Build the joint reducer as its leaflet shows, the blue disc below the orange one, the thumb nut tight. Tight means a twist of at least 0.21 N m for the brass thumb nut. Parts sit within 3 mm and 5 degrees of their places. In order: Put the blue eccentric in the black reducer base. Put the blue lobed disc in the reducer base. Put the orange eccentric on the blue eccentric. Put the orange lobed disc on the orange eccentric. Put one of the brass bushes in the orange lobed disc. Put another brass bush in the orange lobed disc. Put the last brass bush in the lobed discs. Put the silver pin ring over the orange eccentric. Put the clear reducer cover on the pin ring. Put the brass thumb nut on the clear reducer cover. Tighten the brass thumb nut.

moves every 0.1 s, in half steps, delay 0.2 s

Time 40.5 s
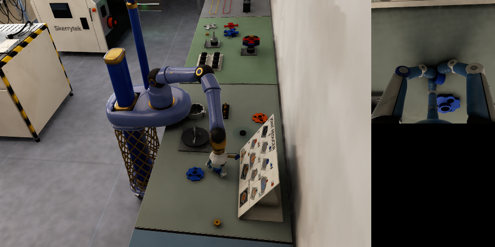C541 R510815517500600500434500425012t500497630i518509632m483508631e501713588

R502492499506504494500
R504484499513508489500
R505484496518512483500e476500468
R506490498522514478500e469504460
R506494498524516473500
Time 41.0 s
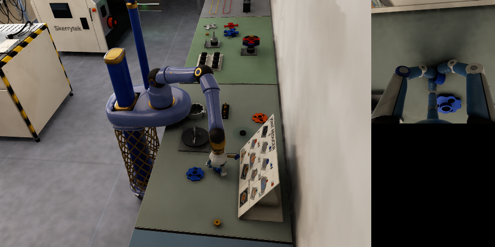C541 R511813517505600506432507427012t500497631i518509632m483508631e498712584

R506496498526516472500
R506498498524516471500
R506498498524518471500
R506498498521518469500
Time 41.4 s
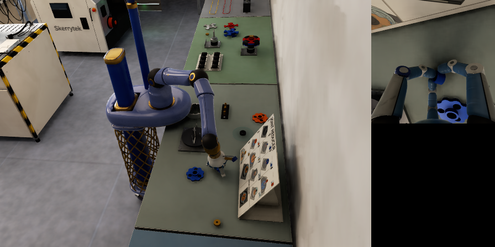C541 R513812517524595521427532439012t500497631i518509632m483508631e490714575

R508498497521516469500
R506500498521516468500
R504500499521518468500m506499498
R506500498518516471500
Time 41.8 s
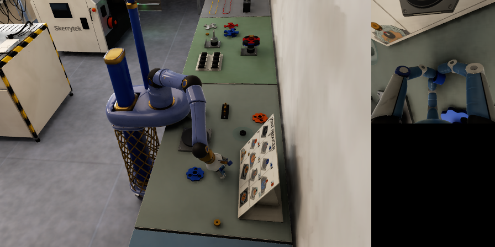C541 R516811517546583530430555455012t500497631i518509632m483508631e482716567

R508500497513512477500
R506500500507508485500
hold
hold
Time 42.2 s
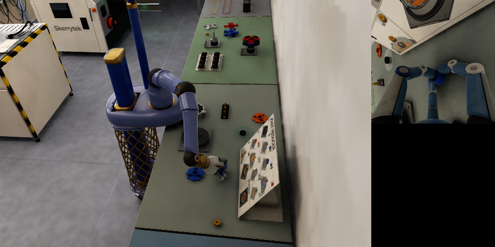C541 R517811517563570533438571468012t500497631i518509632m483508632e477719562

hold
Rt500501500i496499498m504500498
Rt500501500i498499499m502500499
Rt500499500i501500500m499500500
